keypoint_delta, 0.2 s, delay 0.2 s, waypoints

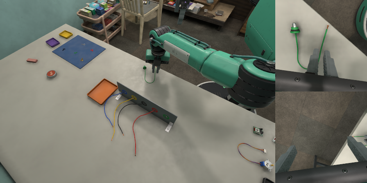R 201 364 717, 0 100 0, -3 0 -100, 110. L 89 556 519, -1 100 0, 99 1 -11, 11. Camera 589, -1 82 57, 100 1 0

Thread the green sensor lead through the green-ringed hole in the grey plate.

R500500500 L499522489500499499500499500
